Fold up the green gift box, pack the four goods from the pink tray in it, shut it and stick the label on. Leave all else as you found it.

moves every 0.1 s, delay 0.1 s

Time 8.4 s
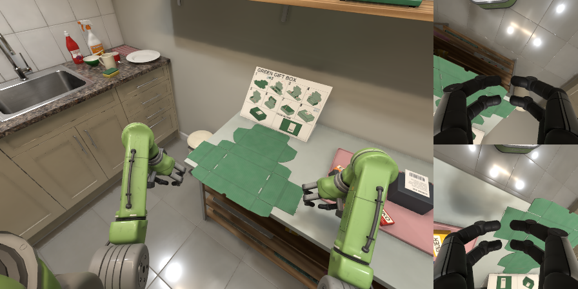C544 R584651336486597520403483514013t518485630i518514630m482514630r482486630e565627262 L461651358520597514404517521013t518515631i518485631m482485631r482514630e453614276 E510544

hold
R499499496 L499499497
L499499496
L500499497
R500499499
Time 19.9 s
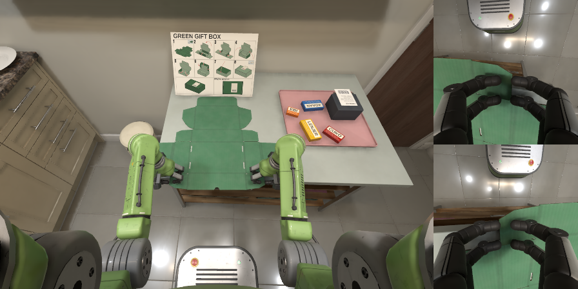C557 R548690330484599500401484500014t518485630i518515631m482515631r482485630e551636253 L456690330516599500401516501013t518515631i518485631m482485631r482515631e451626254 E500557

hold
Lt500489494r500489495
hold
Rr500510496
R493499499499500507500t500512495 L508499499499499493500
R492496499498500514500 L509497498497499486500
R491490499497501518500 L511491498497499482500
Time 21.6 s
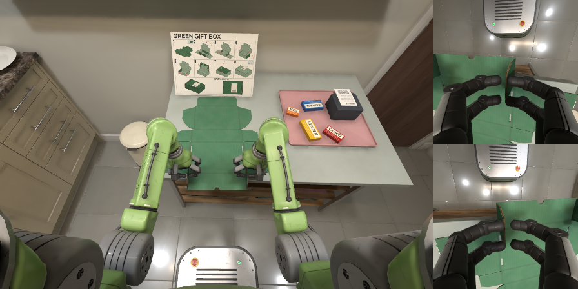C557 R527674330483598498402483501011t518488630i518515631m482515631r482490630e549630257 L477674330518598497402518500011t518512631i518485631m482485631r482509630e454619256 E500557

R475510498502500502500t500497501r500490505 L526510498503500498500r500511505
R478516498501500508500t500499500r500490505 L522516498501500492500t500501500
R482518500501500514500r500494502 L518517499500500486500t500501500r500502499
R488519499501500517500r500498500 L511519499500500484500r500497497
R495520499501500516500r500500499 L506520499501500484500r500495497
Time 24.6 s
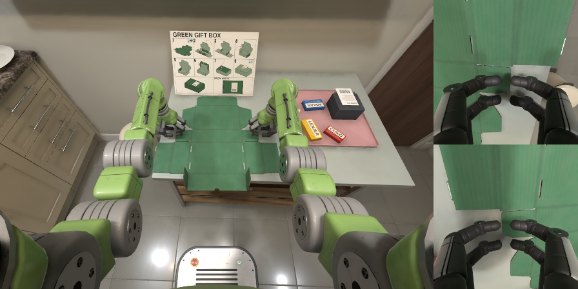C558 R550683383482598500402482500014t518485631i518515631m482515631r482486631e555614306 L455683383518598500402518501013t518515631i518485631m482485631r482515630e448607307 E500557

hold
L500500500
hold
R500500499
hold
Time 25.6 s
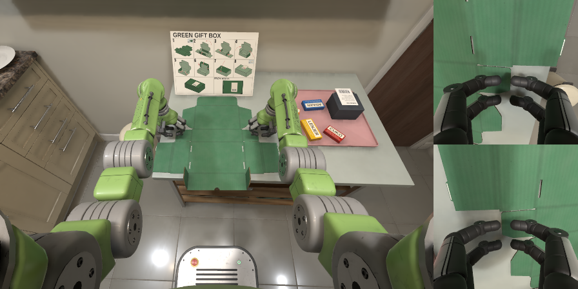C558 R550686383482598500402482501014t518485631i518515631m482515631r482486631e555614306 L455685384518598500402518501013t518515631i518485631m482485631r482515630e448607308 E500557

R499521498 L501521498
R499514498 L501515498
R499506499 L501506498
R499502497
R496502497 L504501498
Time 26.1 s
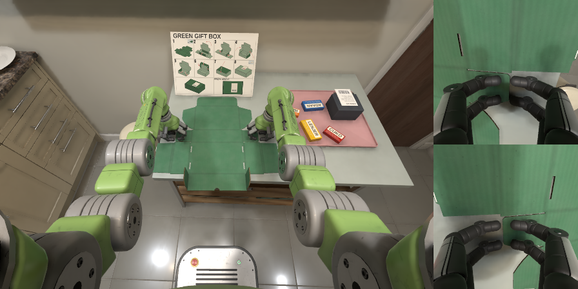C557 R549692383482598500402482501013t518486630i518515631m482515631r482486630e555614308 L455692383518598500402518501013t518514630i518485631m482485631r482514630e448609309 E500557

R493502498r500499501 L507500499
R491502498 L509500499
R491502498t500500501 L509501499r500500501
R492502498 Lr500498500
Ri500499499m500499499r500502499 L506502499r500496500
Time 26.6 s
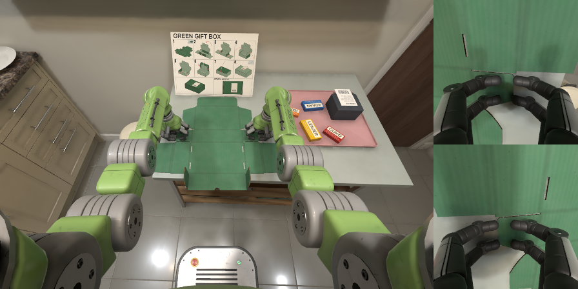C557 R547692384483599500401483501017t518481632i518515631m482515631r482481632e554614308 L457692384517599500401517501017t518519632i518485631m482485631r482519632e449608310 E500557

Rt500505498i500495498m500495498r500507497 Lt500496498i500503499m500503499r500495498
Rt500508496i500492496m500492496r500510495 Lt500493497i500506497m500506497r500492496
R494503498500500502500t500511495i500489495m500489495r500514493 L505501499500500498500t500491496i500509495m500509495r500489494
R494497498500500507500 L506496499500500493500t500491496i500508496m500508496r500488495
R493491498500500513500t500509496i500497498m500496498r500512494 L506490499500500487500i500504498r500489495
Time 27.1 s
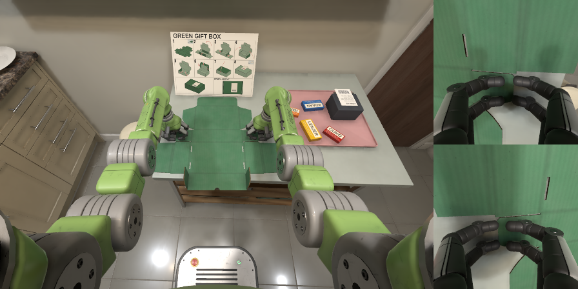C557 R548692383482598500402482501007t518483631i518506627m482506627r482482631e554614308 L457692384518598500402518500010t518518631i518492627m482492627r482518631e449608309 E500557

R491484498500500516500t500507497i500502501m500502501r500510496 L508484499500500484500t500492496m500501500r500490495
R489480498500500517500t500505497i500505502m500505502r500507497 L511480498501500483500t500493496i500497501m500497501r500492496
R485478498500500512500t500504498i500506503m500506503r500506498 L516478497501500488500t500494497i500496502m500495502r500494497
R480479498500499506500i500505503m500505503r500504499 L520479497500500494500t500496500i500495503r500495499
R475482498500499497500t500502501i500504502m500504502 L525482498499500503500i500496502m500496502r500498501
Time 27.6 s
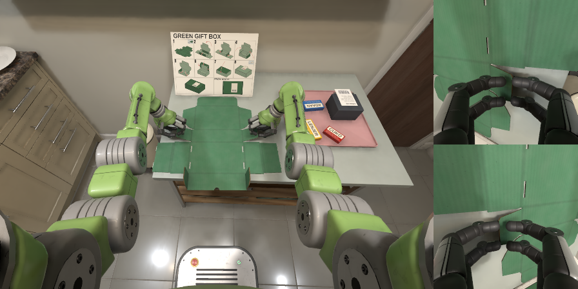C557 R544681384461592501408461500008t518485628i518510628m482509628r482485628e559612308 L461680384539592501408539501007t518515628i518491628m482491628r482515628e445606309 E500557

R472486498499500490500m500503501 L528487498499500510500r500499501
R469490498499500486500i500502501r500500502 L531490498499500514500i500498501m500498501r500500502
R468494498500500486500 L531494498499500514500m500498501
R468498498500500490500m500501501 L531498498500500510500i500498501
R470502498499500495500 L530501498500500505500m500498501r500502502
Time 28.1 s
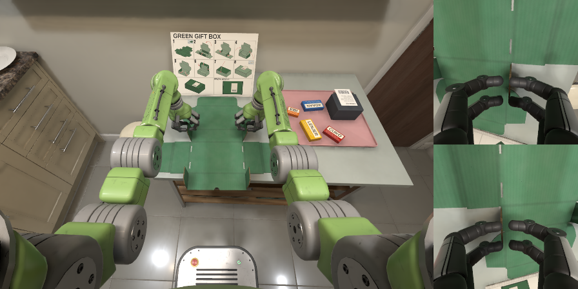C557 R530674384481598501402481500008t518488628i518512630m482512630r482488628e547611306 L474674384520598500402520501008t518512628i518488630m482488629r482512628e457603307 E500557

R471507498i500501500 L529506498
R473511498500500502500m500501500r500498502 L527510498500500498500
R478516497500500508500 L522515498500500492500
R483519498500500514500t500499501i500502500m500502500r500498502 L517519499500500486500i500499500
R490520499500500517500t500499501i500501501 L511520499500500483500t500502501m500499500r500501501
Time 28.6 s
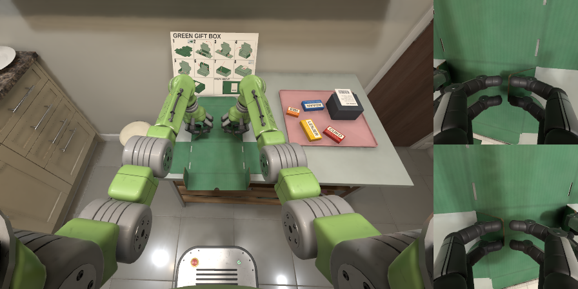C558 R517681383472596499404472500011t518486630i518513630m482514630r482486630e543611307 L487680383528596499404528501010t518513630i518487630m482487630r482514630e460605308 E500557

R495517498501500515500i500501501r500499502 L505516499501500486500i500499501
R499508498 L501508498501499492500t500501501
hold
hold
hold
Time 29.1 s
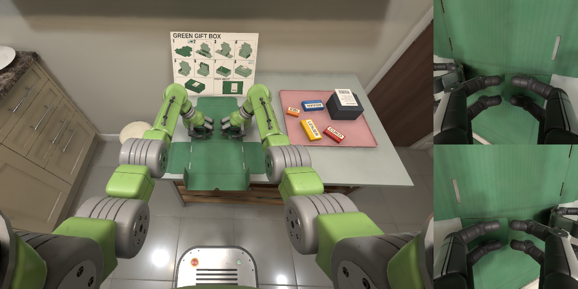C558 R516685383460592500408460500013t518485631i518515631m482515630r482485631e546613307 L489684383540592500408540500013t518515631i518486631m482486630r482514630e457607308 E500557

R500500498500500501500 L500501498500500499500
R500502497500500503500 L500504498500500497500
R501509497500500505500 L500510497500500495500
R501514498500501506500r500499500 L500514498500500494500
R500510499500501504500 L500510499
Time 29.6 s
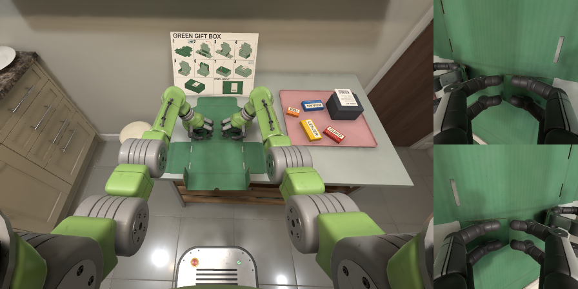C557 R516688383455589500411455500013t518486630i518515631m482515630r482486631e548614308 L489688383546589500411546500012t518514630i518486631m482486630r482514630e456608310 E500557

R500501498500500501500 L499502498
R506484498499499495500 L494485497500501505500
R514464497499500490500 L486465497500500510500r500502501
R523451495501500487500 L477452495500500513500
R530455488500500486500 L470454489500500514500
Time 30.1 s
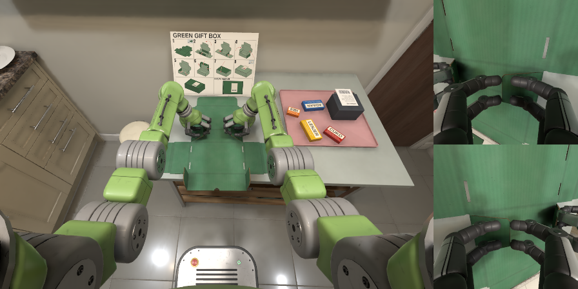C558 R522677381465594500406465500013t518485631i518515631m482515630r482485631e548613303 L483677382536593500407536500013t518515631i518486631m482486630r482515631e456606304 E500557

R537467485500500488500r500501500 L462466485500500512500
R543481484499500491500 L457481483499500509500
R547494482499500494500 L452494482499501506500
R550501481499500496500 L450501481499501504500
R549507477499500497500 L451507478499500503500
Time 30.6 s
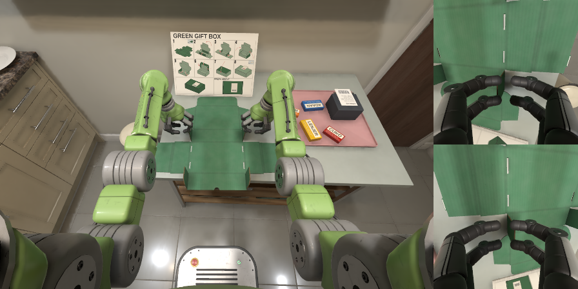C558 R544668374478598501402478501013t518485631i518515631m482515630r482485631e554615296 L460668374522598501402522501013t518515631i518486631m482486630r482515631e450606296 E500557

R547511475499500497500 L453511475499500503500
R542518472 L458518472500500503500
R537524470500499498500 L464524470
R533529469500499498500 L467530469500500502500
R529530471500500498500 L470529471
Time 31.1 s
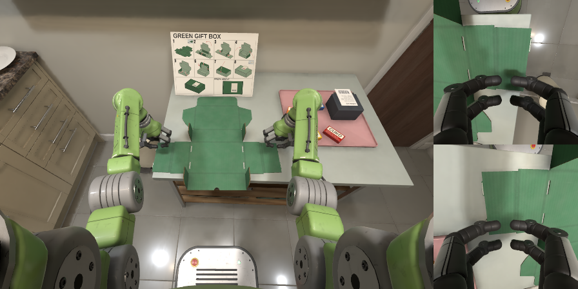C557 R565679360481598500402481500013t518485631i518515631m482515630r482486631e560623285 L439679361518598501402518501013t518515631i518486631m482486630r482515631e443614285 E500557

R518520481 L482520481
L493507492
hold
hold
R500499499
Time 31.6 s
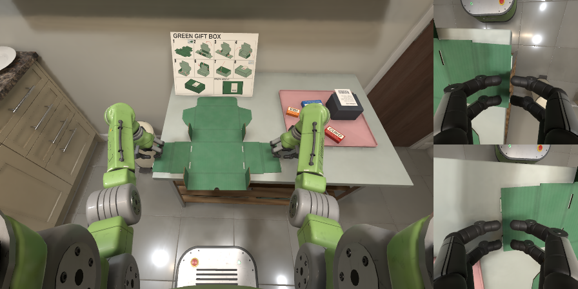C557 R570684356482598500402482500013t518485631i518515631m482515630r482486631e561626281 L434684356518598500402518501013t518515631i518486631m482486630r482515631e442617281 E500557

hold
R500498498
R501498497 L500499500
hold
R500499499
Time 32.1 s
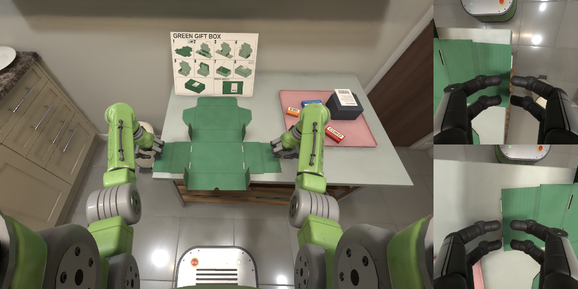C557 R570684355483598500402483500013t518485631i518515631m482515630r482486631e561626280 L434684357518598500402518501013t518515631i518486631m482486630r482515631e442617281 E500557

hold
hold
R499511500 L500510500
R499522501 L500521501
R499523500 L500522500
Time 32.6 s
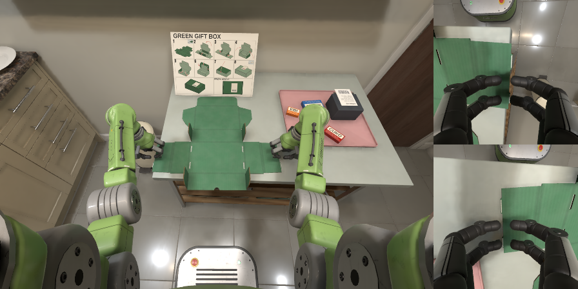C557 R570688356482598500402482500013t518485631i518515631m482515630r482486631e561627281 L434688357518598500402518501013t518515631i518486631m482486630r482515631e442618283 E500557

R499516500 L500514500
R499508499 L501507499
R499501499
R496500499 L504500499i500499500
R492500499r500499500 L507499499
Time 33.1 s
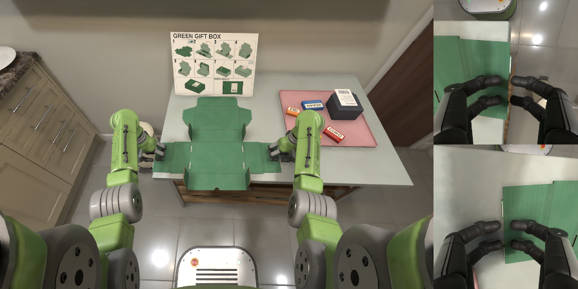C557 R569692356483598500402483500013t518486630i518515631m482515630r482486630e560628281 L435692357518598500402518501012t518515631i518486630m482486630r482515631e442619283 E500557

R491500499 L508499500
R492500499 L508499500r500499500
R493501499r500501500 L507500499
Rt500503500 Lt500496498
Rt500505499r500504499 Lr500494498
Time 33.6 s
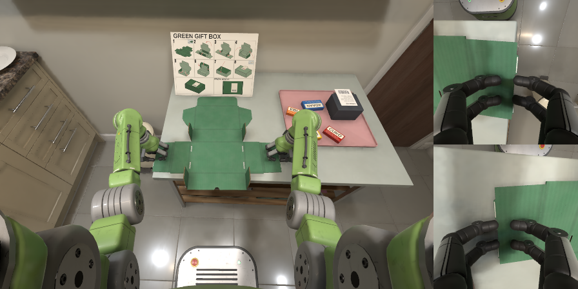C557 R567692356483599500401483500017t518481632i518515631m482515630r482481632e560628281 L437692357517599501401517501017t518519632i518485630m482486630r482519632e443619282 E500557

Rr500505499 Lt500494497
R496501499t500507498r500506498 L504501499t500493497r500493497
R495497499r500507498 L505496499t500492497r500492497
R494491499t500508497r500508497 L507490499r500491497
R492485499t500509497 L509484499t500491496
R489481499t500510496r500510496e497498501 L511482499r500490496
R485480499t500511495r500511495e496499501 L515481498t500490495r500489495
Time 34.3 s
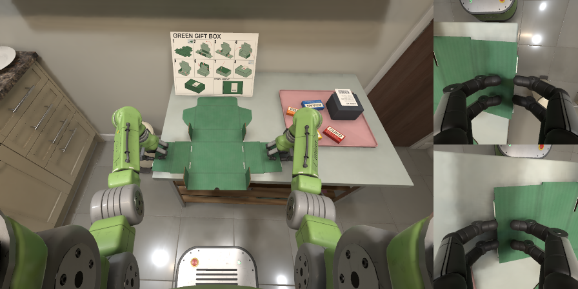C557 R566687356484599500401484500018t518481633i518515631m482515630r482481633e559627280 L438687357517599501401517501017t518518632i518485630m482486630r482519632e444617281 E500557

R481481499t500512495r500512495 L518482498t500490495r500488495
R476485500t500512494r500512494 L522485498t500491496
R473489499t500510496 L525489498t500493498r500493498
R472493499 L525493498t500497501r500496501
R476495499t500501502r500501502 L522493499t500500502r500500502
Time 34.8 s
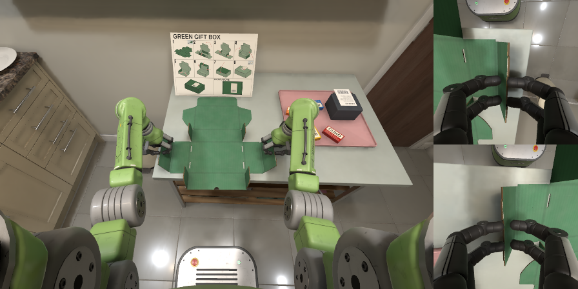C557 R558677357483599501401483500005t518493625i518515631m482515630r482493625e556625281 L447678358517599501401517501006t518508627i518485630m482486630r482508627e447615281 E500557

R485497499t500498504r500497504 L513494500t500502502r500502502
R495498499t500495505r500495505 L504496499t500503502r500503502
R505493499t500494505r500494505 L495492499t500504502r500503501
R512489499t500493504r500493504 L489486499t500504502r500503501
R510490499500501500500t500495502r500495502 L490488500r500503501
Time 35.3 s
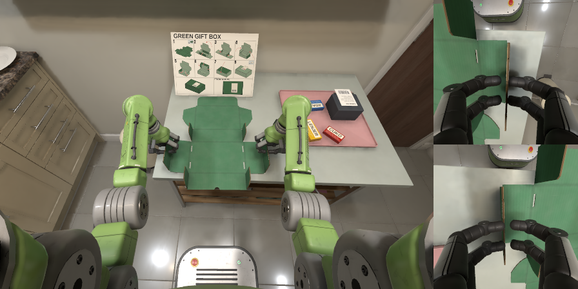C557 R554674356483598500402483500009t518489630i518515631m482515630r482489630e556624280 L450674357518598501402518501011t518512630i518485630m482486630r482512630e448613280 E500557

Rr500497500 L496495499
Rt500499500 Lt500501500
Lr500501500
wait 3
R500500499
hold
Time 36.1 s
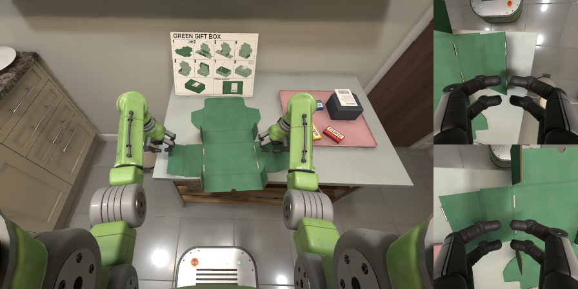C557 R556673356483598500402483501013t518486631i518515631m482515630r482485631e556623280 L448672357518598500402518501013t518514631i518485630m482486630r482514631e447612280 E500557

hold
hold
R499497500500498498500t500495500i500505500m500505500r500495500 L518494492500499501500t500495500i500505500m500504500r500495500
R498495501500497497500t500489500i500511500m500511500r500489500 L536489486500497502500e513502486
R497494501500496496500t500485501i500516500m500515500r500484500 L543487482499496503500t500495500i500505500m500504501r500495500
R494495501500497496500t500484504i500518506m500518506r500482506 L540488482498497502500t500496500i500505500m500504501r500495500
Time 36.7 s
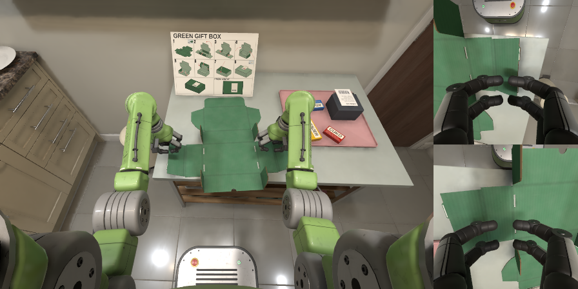C557 R555671356486599499401486498032t518475631i518524631m482524630r482476631e555623281 L459669352515599501401515497004t518509631i518490631m482489630r482510631e451612275 E500557

R486498501500497496500t500487508i500515509m500515509r500485509 L535489480496498503500t500496500i500505500m500505500r500495500
R476503500500498495500m500510508 L530490478494499503500t500496500i500505500m500505500r500495500
R463508498499499495500 L526491477492499503500t500499498i500503498m500504498r500496498e509495498
R453512496499500495500 L523491476491500504500t500497497i500507496m500507496r500493496e508497500
R450514496499500495500 L521491476491501504500t500498498i500504497m500504497r500496497e508495501
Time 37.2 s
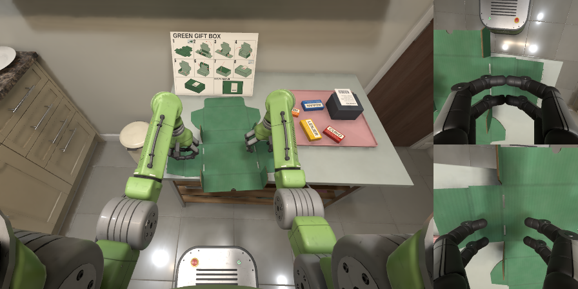C557 R541673357495600498400495495060t518463640i518539640m482539640r482461640e548623282 L475663341508599491400508494000t518506630i518494630m482493631r482506631e456609271 E500557

R453516497499500495500 L521491476491501504500i500504499m500504498r500496498e508493501
R463522497499500497500t500499500e489500503 L520494474491500503500i500503499e507496500
R474527497e490505502 L519497473491500503500m500503498r500497498e506497498
R484527498e496504500 L515503471492500502500t500498499e504499493
R491523498e498501500 L512508469494501501500i500503498e501503488
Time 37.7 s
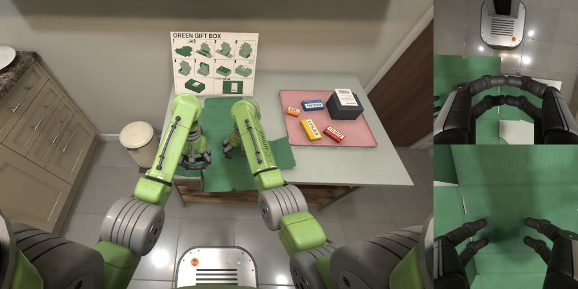C557 R524685356500600496400500495061t518462640i518539640m482539640r482461640e541624283 L484661328502597477400501494000t518507630i518494631m482493631r482506631e460607269 E500557

R496517499e499498498 L508512467495501501500e498508483
R499514498501500500500 L506517465495500500500
R500514498 L506519465496500500500i500502498
R501517498 L505517469496500499500t500499499
R501518498t500500501 L503511482m500503498r500498498
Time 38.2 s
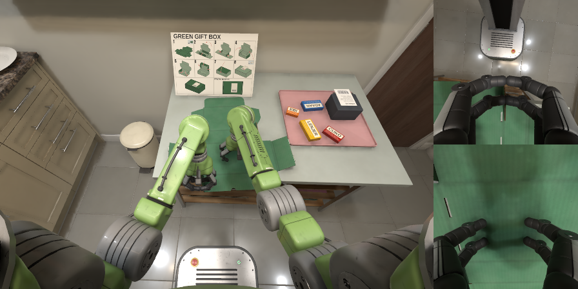C557 R522690358500600499400500495061t518461639i518539639m482538639r482460639e541625285 L488670312501596471400500495000t518507630i518494630m482493630r482506630e458613260 E500557

Rm500501502r500501502 L501505495
Rr500502502 Lm500502498
Ri500501502m500501503
Rt500500502r500502503 Lm500502499
hold
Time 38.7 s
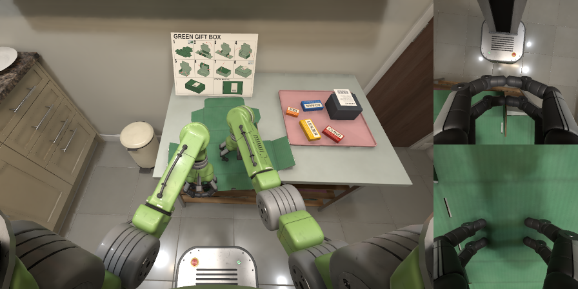C557 R522690358501600499400501495061t518461639i518538639m482538639r482460639e541625285 L488671310502595470400500495000t518507630i518494630m482493630r482506630e457613259 E500557

Rm500502503 L501501504
Ri500502502m500502503r500502502 L501502506
Rr500503502 L500502506
L500501505
Rm500503503 L500501504
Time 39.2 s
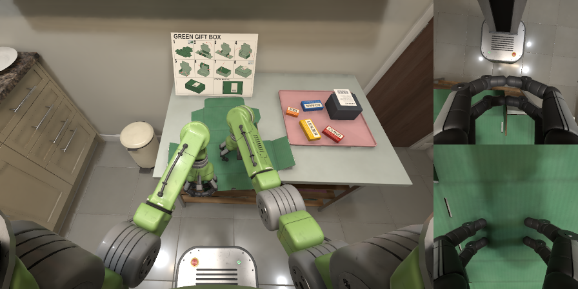C557 R522690358501600499400501495061t518461640i518538640m482538639r482460640e541625285 L488671311502595470400500495000t518507630i518494630m482493630r482506630e457613260 E500557

hold
Rm500503503 Li500502499
Ri500503502r500503502
L499501503
Rm500504503 Lr500498499
L499501503
Rr500503502 L499503503
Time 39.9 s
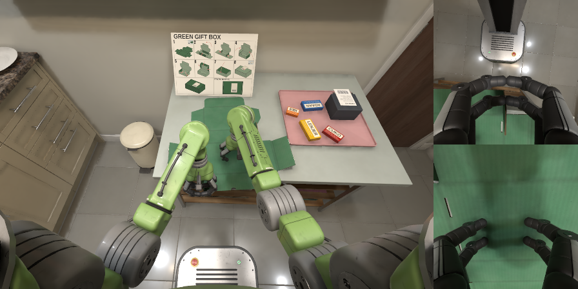C557 R522689358500600499400500495061t518462640i518539640m482538640r482460640e541625285 L488671311502595470400500495000t518507630i518494630m482493630r482506630e457613260 E500557

L499506503
Rt500499500 L499510503
Ri500503501r500504501 L500515503
Rm500505502 L501521503
Ri500504501 L502526503
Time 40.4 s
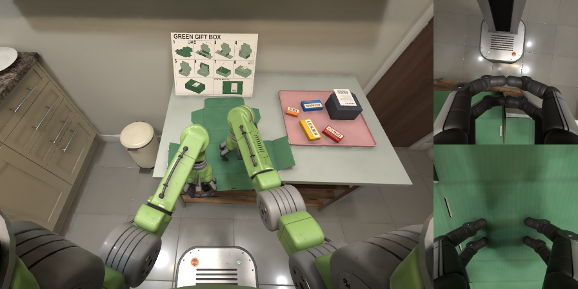C557 R522690358500600499400500495061t518462640i518539640m482539640r482461640e541625285 L488677311502595469400500495000t518507630i518494630m482493630r482506630e457617260 E500557

L502524503
L501514503
Rr500503502 L500504505
Rm500504503 L499500509501500500500
L499498512
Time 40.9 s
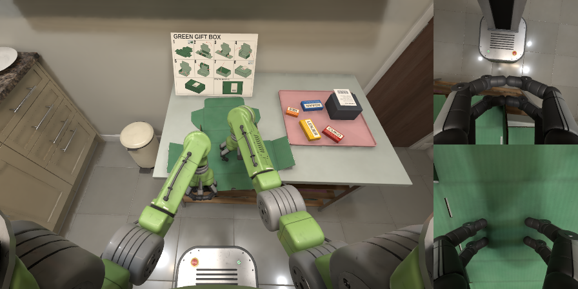C557 R522690358500600499400500495061t518462640i518539640m482539640r482461640e541625285 L488683312502595470400500495000t518507630i518494630m482493630r482506630e458620261 E500557

Rt500498500 L500494513501500500500
L500490514502500500500
Ri500503502 L499488517503500501500m500501499
L499487520503500501500r500499499e503498509
L499487523503500500500
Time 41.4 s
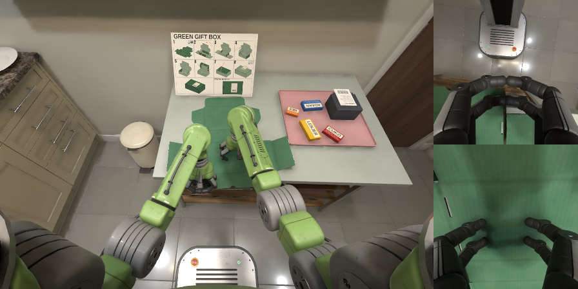C557 R522689359500600500400499496062t518461639i518540640m482539640r482461640e541625285 L488677318501596474400500495000t518507630i518494630m482494630r482506630e459618264 E500557

L499488525503500500500
L499490527504500500500m500500499
Rm500505502 L498494528504500500500r500499500
Rt500500501r500502502 L498498529504500500500
Ri500502501 L498501529503500501500r500500501
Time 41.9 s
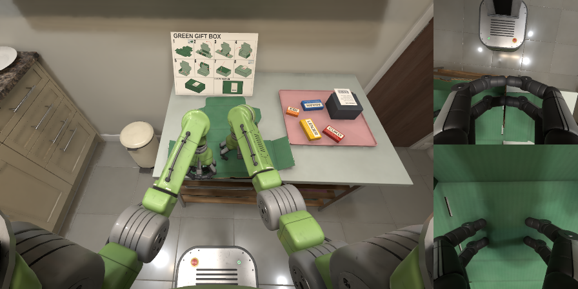C557 R522689359499600500400499496063t518461640i518540640m482539640r482462640e541624285 L487672330502598480400501495000t518507630i518494630m482493629r482506629e461617271 E500557

Rr500501502 L498505528503500501500r500501500
Ri500501501m500504502 L499508527503500500500
L499510524504500500500
L499509518r500499501
Ri500500501r500500502 L499506510
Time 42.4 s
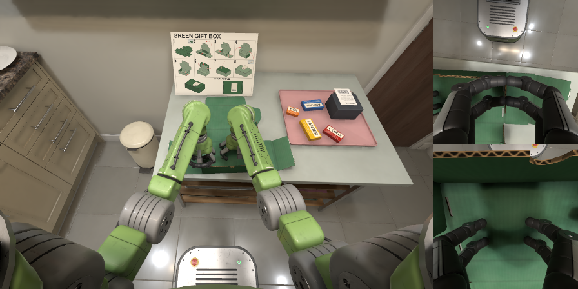C557 R522689359500600500400500496063t518462640i518540640m482540640r482462640e541624285 L486674342501599486400500495000t518507630i518494629m482493628r482507628e462618278 E500557

L500500503
L500492499
Rr500499502 L501484497
Rm500503502 L501481496r500499500
Ri500499501 L502484497
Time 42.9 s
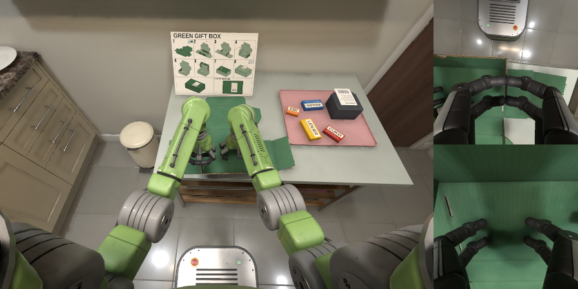C557 R522689359500600500400500496063t518461640i518540640m482539640r482462640e541624285 L487669341501599487400500495000t518507630i518494630m482493629r482506629e462615278 E500557

L501492499500500500500
Rt499500500 Lm500502500
Rr500498502 L500501502
Rt500501500i500499501r500498503
Lr500498499
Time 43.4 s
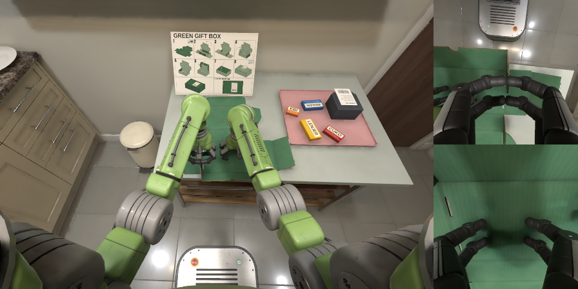C557 R522689358500600500400500496062t518461640i518540640m482539640r482461640e541624285 L487666341501599487400500495000t518507630i518494630m482493630r482506629e462614277 E500557

hold
Ri500499501 L500501501m500502499
L500502500
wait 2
Rm500504502r500498503
Ri500498501 L500500504
L500500522504500500500
